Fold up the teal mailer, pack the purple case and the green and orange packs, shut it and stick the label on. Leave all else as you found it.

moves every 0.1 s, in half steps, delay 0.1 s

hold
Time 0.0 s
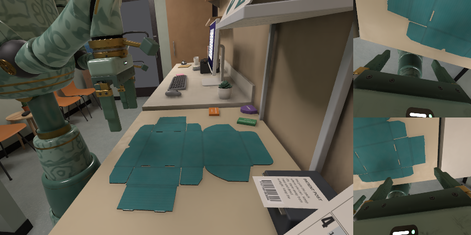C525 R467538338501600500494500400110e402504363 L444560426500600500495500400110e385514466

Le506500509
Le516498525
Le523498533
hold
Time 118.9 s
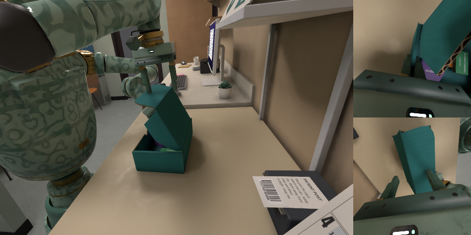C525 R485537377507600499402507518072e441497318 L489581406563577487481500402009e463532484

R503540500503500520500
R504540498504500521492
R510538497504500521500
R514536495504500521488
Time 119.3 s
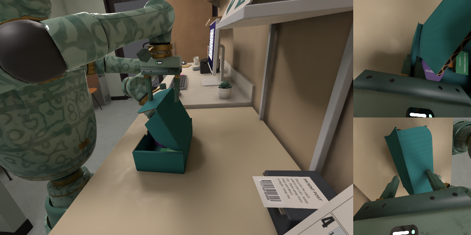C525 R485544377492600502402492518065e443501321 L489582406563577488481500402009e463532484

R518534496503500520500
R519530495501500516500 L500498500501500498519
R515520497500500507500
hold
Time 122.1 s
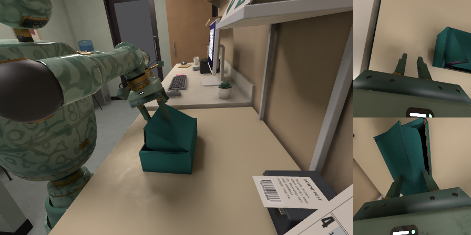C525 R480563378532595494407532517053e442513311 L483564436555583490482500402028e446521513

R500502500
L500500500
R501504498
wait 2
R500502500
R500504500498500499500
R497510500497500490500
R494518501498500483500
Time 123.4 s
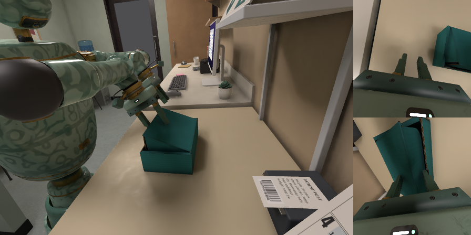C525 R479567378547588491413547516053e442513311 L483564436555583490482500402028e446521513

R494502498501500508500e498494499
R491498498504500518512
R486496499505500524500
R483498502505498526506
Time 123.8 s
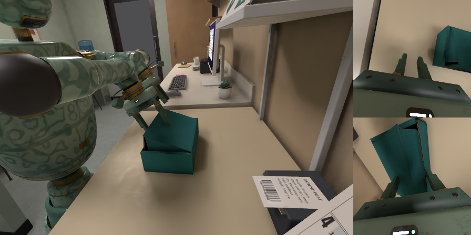C525 R478568378540591492410541517070e441511311 L483564436555583490482500402028e446521513

R483504502507500530500
R485508503506500532500
R486516502505500529500
R488520503503500525500
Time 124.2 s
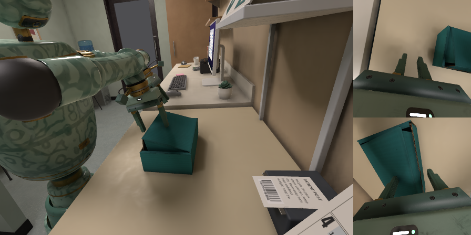C525 R475568378520598496404521518077e441512311 L483564436555583490482500402028e446521513

R492522501504500518500
R493522500502500511503
R496520499501500506500
R497516500
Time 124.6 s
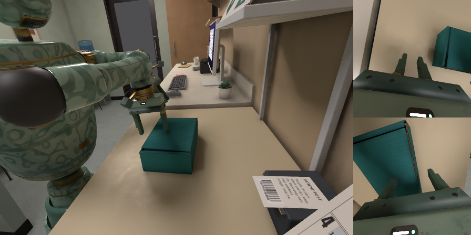C525 R473573379509600498402510518080e442516312 L483565436555583490482500402028e446521513

R500512500
hold
R498504499
hold
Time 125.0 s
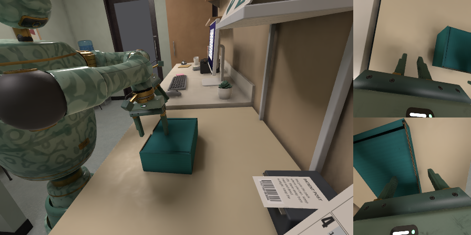C525 R473574379509600498402509518080e442517312 L483564436555583490482500402028e446521513

hold
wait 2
R500478497 L516496489510524503496
R500452490499498502491 L530492477520546507492
R503442462498490499500 L536488472524558508500
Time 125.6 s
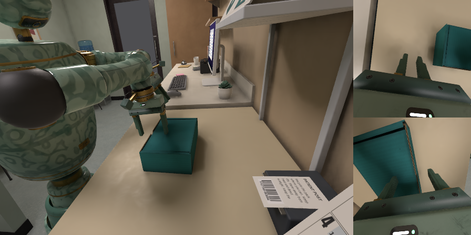C525 R473572378509600498402509518080e442516312 L485564435553584488471504404020e446521513

R505452434496480495488 L535488471524560508496
R505460414495474494500 L533490473525558507500
R506462404493472492492e456472426 L533490473527558508496
R507464402493472492500e452478428 L534490475527558508500
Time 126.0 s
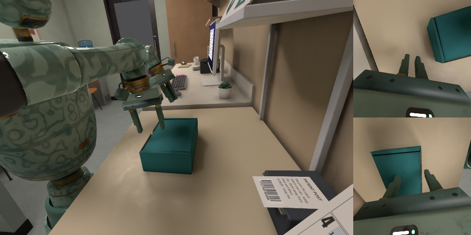C525 R474562364513599497401513503054e437508302 L493562429541590484435517426012e451520508

R508466400493472492491 L534488475524560508497
R508466400492472494500 L535488477524560508500
R507466402492472494491 L535490477525558507500
R507466402493472492500 L535490477525558507500
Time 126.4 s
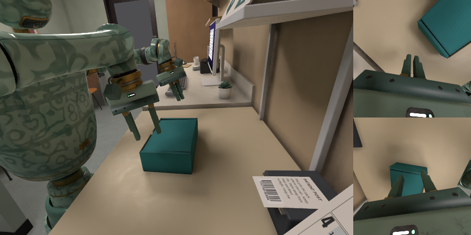C525 R476555344519598496403518482036e426503287 L500560424528595486409522464008e457518499

R505468408493474492500 L535488477525558507492
R502478441495484496500 L535488477525558507500
L533490480525554507500
L521494489516536505500
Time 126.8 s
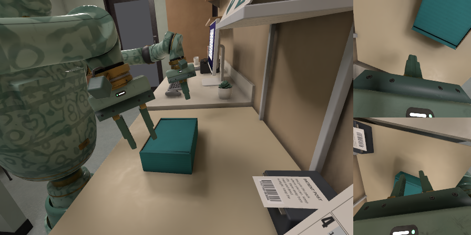C525 R477550328524597496408521467036e415501278 L508558419518598494402519508000e463517487

R499500502498500499500
R497498500
hold
hold
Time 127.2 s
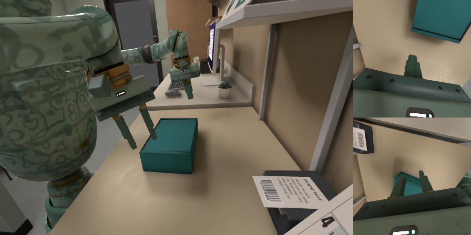C525 R477550328524597495408521467036e414501278 L509558418516599497403517519000e465516482

hold
R502500501
L499498502
hold
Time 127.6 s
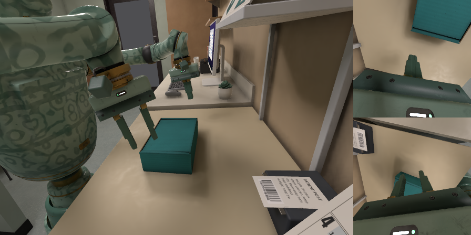C525 R477550328524597495408521467036e415501278 L510558418517599497403517519000e465516482

R500500500
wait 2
R499500502502500501500
R498502506504502501500
R500508513512508501500e500502500
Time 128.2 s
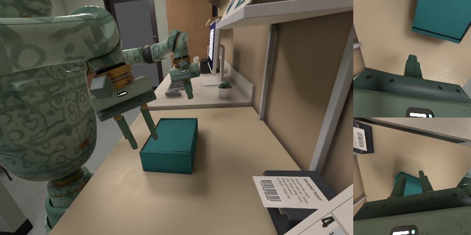C525 R477550329523597496408521467036e415501278 L510558418517599497403517519000e465516482

R500516523520514503500e500502500
R500520533531522506500e496508495
R502524544541530509500e498510496
R506520552552538512500e495510494
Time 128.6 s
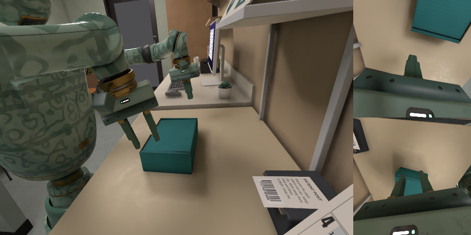C525 R478554334521597509404522483036e415502278 L509558418517599497403517519000e465516482

R508514559560548513500e492512491
R514508564567558518500e493512492
R527498561573568523500e492514491
R540488553578578529500e490516490
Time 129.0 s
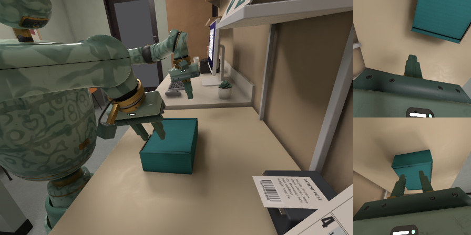C525 R480557347520588543404509526036e414504277 L510558418517599497403517519000e465516482

R553480536582586535500e488516489
R568474516587594538500e490516490
R580474491585596540500e490518490
R589476462585598540500e486514489
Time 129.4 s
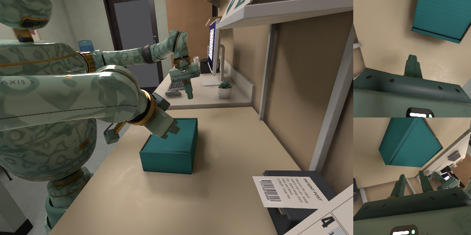C525 R492553353537561570440459568036e413507275 L510558418517599497403517519000e465516482

R590482438581596539500e487514490
R584494416576592535500e487514490
R575506401573588533500
R562514392564582528500
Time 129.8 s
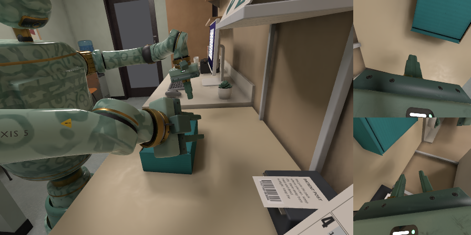C525 R510551340569537562501414551036e411509274 L510558418517599497403517519000e465516482

R546520394555574524500
R533522404544562518500
R521520420533550513500
R512516441524536508500
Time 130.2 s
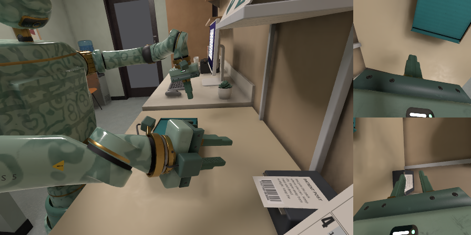C525 R519554322586532539529405513036e409512272 L510558418517599497403517519000e465516482

R505508466515522504500e498498499
R501502486
hold
hold
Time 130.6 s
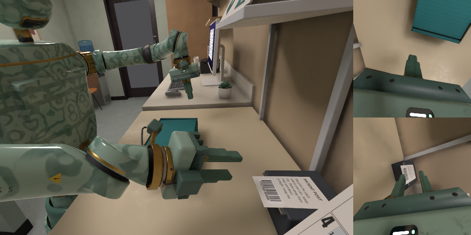C525 R521557313591532527534406495036e409512272 L510558418517599497403517519000e465516482

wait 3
R499498502
hold
hold
R497498500
hold
R500504500
R507528500
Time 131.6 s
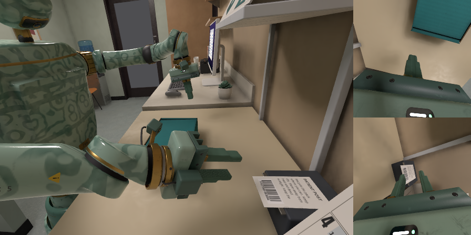C525 R521557313591531527534406496036e408512272 L510558418517599497403517519000e465516482

R514556498
R522564497499500502500
R528554496
R540534497
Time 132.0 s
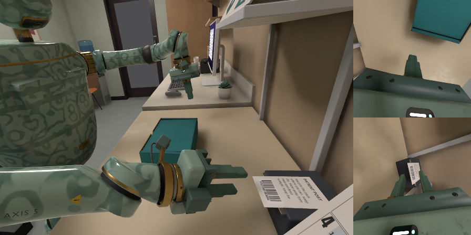C525 R524566313591532527534406496036e411520273 L510558418517599497403517519000e465516482

R546518495
R542506494
R531502496
R515498497
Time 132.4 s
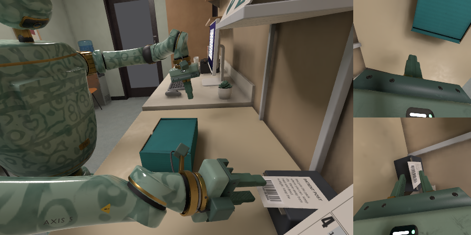C525 R533571312591532527535406496036e417527279 L510558418517599497403517519000e465516482

R504498501
hold
R499498502500500500464
hold
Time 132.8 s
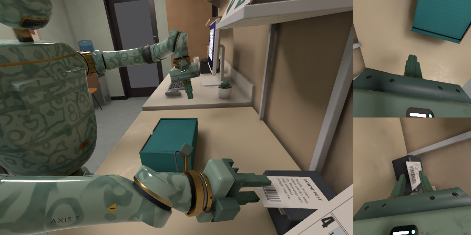C525 R535571312591532527534406496036e419528280 L510558418517599497403517519000e465516482

hold
R498500499
hold
hold
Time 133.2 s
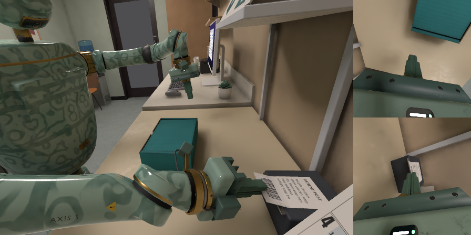C525 R535570312591531527533406496000e419528280 L510558418517599497403517519000e465516482

R496506499
R490500500
R480492503
R464474505
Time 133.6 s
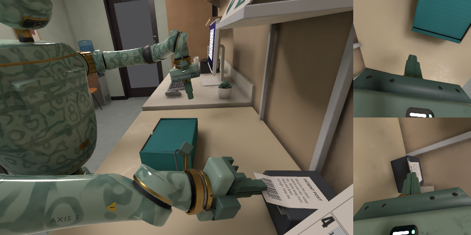C525 R535570312591531527533406496000e418528280 L510558418516599497403517519000e465516482

R448454506500500500500
R448446506
R450450512
R450458530
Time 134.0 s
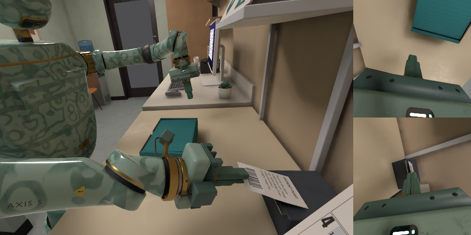C525 R525562313591531527534406496000e413519275 L509558418517599497403517519000e465516482

R444466548
R441480568500502500500e493460500
R440490582
R442494589500502500500
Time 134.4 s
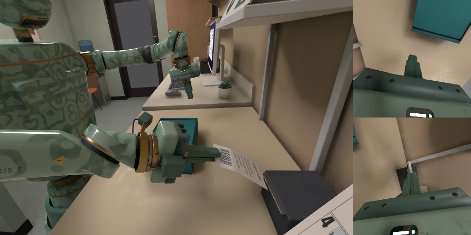C525 R513556324591532526534406496000e408509272 L510558418517599497403517519000e465516482

R441496591500502500500
R439494590500504500500
R439494590e535494527 L498498493
R441494591500502500500 L492500464
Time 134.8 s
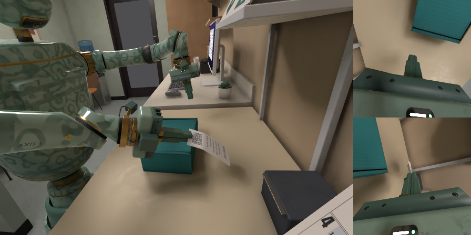C525 R501555342592532523534406495000e412507275 L510558418517599497403517519000e465516482

R442496589500502500500 L486504429
R442496586500504500500 L483506409
R440494585e559512555 L485504408500500497500
R441494588500502500500e562514564 L482504411
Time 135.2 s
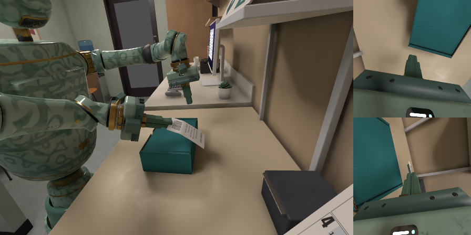C525 R489554360592532522534406494000e421508282 L507559403516599497403517519000e468515472

R447494580500502500500e556522565 L483504419
R466496552e536522548 L488500446
R486498522e516510522 L494500478
L500498497
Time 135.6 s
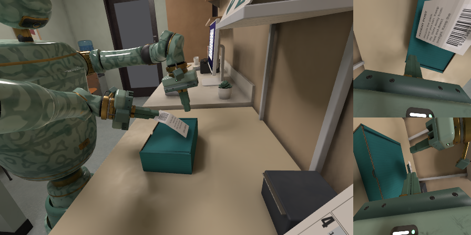C525 R480554373592532521534406494000e432511294 L505559390517598497403517519000e469514459

R499498502 L500500500
hold
hold
hold
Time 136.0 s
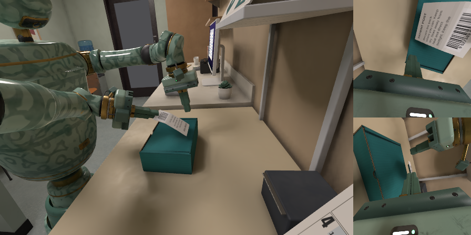C525 R480554374592532521534406494000e433512294 L505560389517598496403518519000e469515458

L499498502500498500500
hold
hold
R499518502 L493506477500500503500
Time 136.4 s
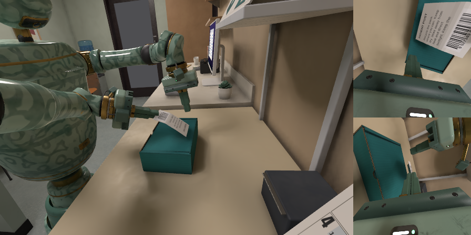C525 R480554374592532521534406494000e433512294 L505559390517598497403518518000e469514458

R499538502 L486514452501500506500
R494544501 L482520438502502507500
R492538501e506530509 L482520438502502507500
R489532504e504528511 L481520443501500508500
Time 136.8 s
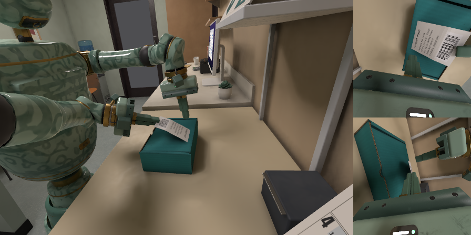C525 R479561374593532521534406494000e433517295 L502563380513599498403514519000e469515450

R488534503e502526507 L483522449501500508500
R489532502e501526506 L489534464501500506500
R489532502e502526507 L495546481500500503500
R493520502500500500500e500518503 L499542494500500503500
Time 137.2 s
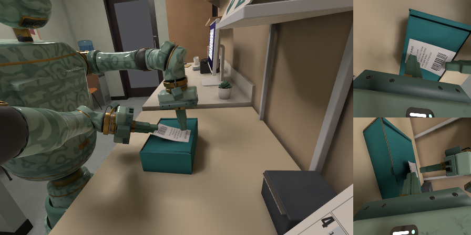C525 R477567375593532521534406494000e434522297 L499569371508600499402508519000e467518438

R496506502500500500514e500506503 L500528500
R497492500
R493488500 L497508500
R480486503503494500500
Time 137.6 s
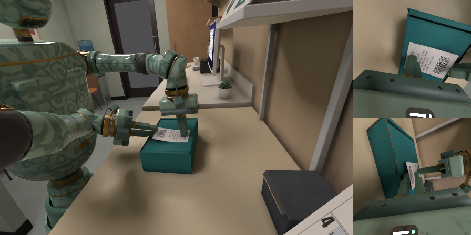C525 R476569375593532521534406494014e434524297 L499573371507600499402507519000e466521437

R465488506506488499496
R458494508507480498500e487490480 L497508500500500500500
R461504508508476496493
R472518507510474497500e475498466
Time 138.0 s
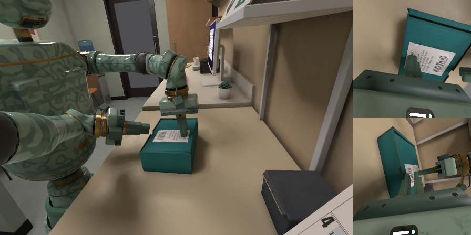C525 R469567376590530531533406494004e432523294 L499573371507600499402508519000e466521437

R479532504511472498495e466512459
R490548500511470498500e458526456
R498556499508472499500e457536460
R502540497506482499500e471526475
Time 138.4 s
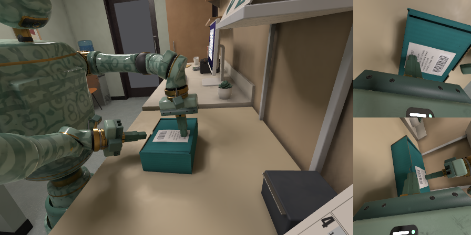C525 R466574377583525550533406493000e426525287 L499573371508600499402508519000e466521437

R501516498503492500500e488508489
Re497500498
hold
hold
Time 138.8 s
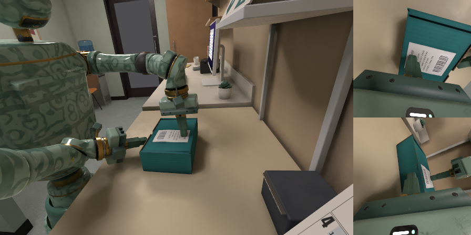C525 R466578377580524555533406493000e422529284 L499573371507600499402508519000e466521437

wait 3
R500500500
hold
hold
L480508503
L464508508
L454508510
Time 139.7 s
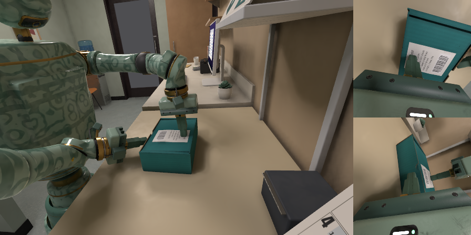C525 R466578377580524555533406493000e422529284 L498573371508600499402508519000e466521438

L450508510
L450508510
L450508510
L452508511
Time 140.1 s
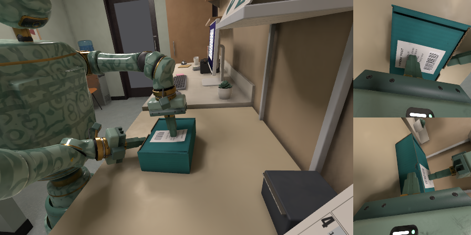C525 R466578377580524556534406493000e422529283 L491573372508600498402508519000e467521443

L453506509
L452508511
R502498497 L454504510
R492496487500496500500e479500479 L468480509
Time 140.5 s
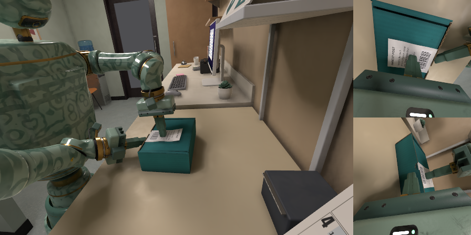C525 R466578377580524556534406493000e422529283 L481574374508600498402509519000e468520447

R482490471503492500512e452500458 L490456513502500501511
R476482449506488499500e418492435 L512446537500500497500
R477472435506486499518e390484426 L525456567499500494523
R481468425504484498500e369486428 L532468590499500492500
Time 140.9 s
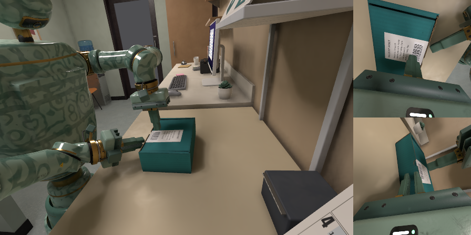C525 R463576371577523560534406493012e413528276 L478567378509600499402509519000e469515451

R483466424505484496513e362492440 L534474594497500490536
R485472431506486499500 L531478584499500492500
R486476439504488501500 L527480573500500493500
R488478446503490500512 L526482568500500493512
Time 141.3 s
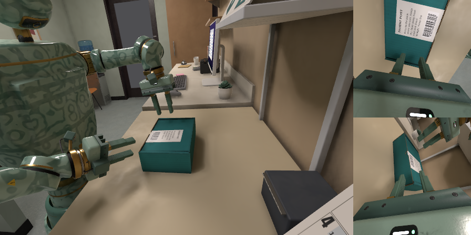C525 R460570356571520568533406493038e387526264 L485561396515599497403515519036e468513469

R489480449504490498500e444478490 L526484565500500493500
R490480450504490498500 L524484561499500494500
R489478452503490500500 L523484563499500494512
R490486470503492500500 L525482572499500492500
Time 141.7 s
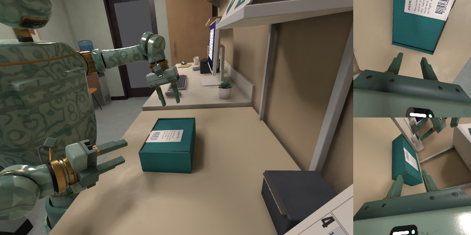C525 R457565344566518573533406493050e374522261 L490558409520598496404520519048e465512482

R494494491 L531478581499500492500e471510568
L524484564499500494500
L511494531
L502498504501500498500
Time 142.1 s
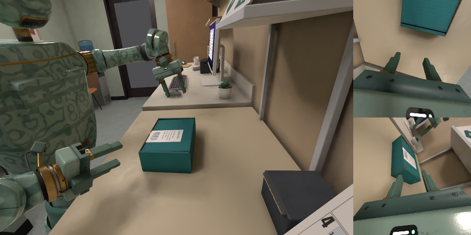C525 R456564340564517575533406493050e370520261 L495554423525597495405525519060e460513494

hold
hold
R499498502 L499500502
hold
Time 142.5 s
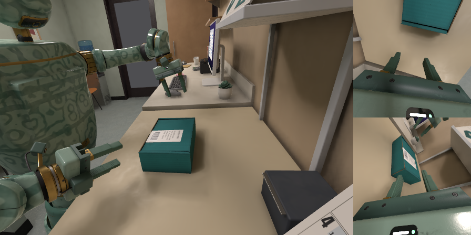C525 R456564340564517575533406493050e370520261 L496554424525597495405526519060e460513495

hold
R528500526483496499483e537498501 L497508460500498503487
R556500552466494499466e576500505 L495516421502498507473
R570500566457492500500e596512516 L495522398503498510500
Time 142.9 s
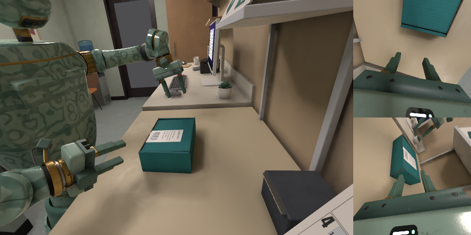C525 R460563344562522575533406501029e373519261 L496555420524597495405525518042e461513492

R569500565457492500484e599516522 L495520398500498510487
R561500562461494498500e598506527 L492518401500498510500
R559504558467496497500e599500535 L492520401501498508488
R547524544478498499500 L494520400501498508500
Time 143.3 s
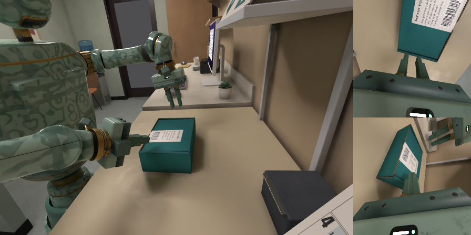C525 R472564356559541570532409526000e394521265 L495559401517598497403518517020e468513472

R531538529490500500500 L494522402500498507494
R513538515 L492526411500498507500
R504526505 L493532427500498507500
R500514500 L497542445500500507500
